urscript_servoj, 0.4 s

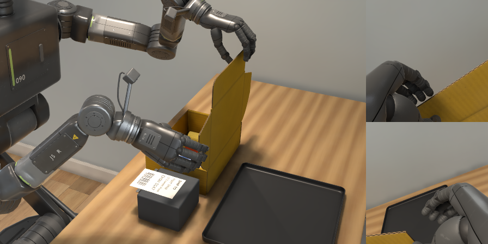R joints 53 25 -24 99 36 -66 79, 648 -117 212, 36 77 -53, 91 -43 0, 41, tips 15 18 125, 21 75 125, 4 74 125, -13 75 122, -28 77 110. L joints 79 25 -39 96 27 -89 37, 647 160 312, 42 0 -91, -91 1 -42, 30, tips 15 -25 124, 21 -69 126, 4 -70 125, -12 -70 122, -27 -72 109. Torso joints 234. Base. Camera 964 -872 753, -36 78 -51, 91 42 1
servoj([0.9238, 0.4360, -0.4258, 1.7289, 0.6295, -1.1503, 1.3796]) # right
rq_move(145) # right
set_thumb([0.015, 0.018, 0.125]) # right
set_index([0.021, 0.075, 0.125]) # right
set_middle([0.004, 0.074, 0.125]) # right
set_ring([-0.013, 0.075, 0.122]) # right
set_little([-0.028, 0.077, 0.110]) # right
servoj([1.3824, 0.4402, -0.6789, 1.6673, 0.4697, -1.5478, 0.6442]) # left
rq_move(176) # left
set_thumb([0.015, -0.025, 0.124]) # left
set_index([0.021, -0.069, 0.126]) # left
set_middle([0.004, -0.070, 0.125]) # left
set_ring([-0.012, -0.070, 0.122]) # left
set_little([-0.027, -0.072, 0.109]) # left
set_torso([0.234])
set_base([0.000, 0.000, 0.0000])

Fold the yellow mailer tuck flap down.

servoj([0.9233, 0.4360, -0.4257, 1.7290, 0.6293, -1.1492, 1.3795]) # right
set_little([-0.028, 0.078, 0.110]) # right
servoj([1.3826, 0.4390, -0.6789, 1.6708, 0.4687, -1.5502, 0.6460]) # left
rq_move(178) # left
set_thumb([0.015, -0.026, 0.124]) # left
set_index([0.021, -0.068, 0.126]) # left
set_middle([0.004, -0.069, 0.125]) # left
set_ring([-0.012, -0.068, 0.122]) # left
set_little([-0.027, -0.070, 0.109]) # left
set_base([0.000, 0.000, 0.0002])
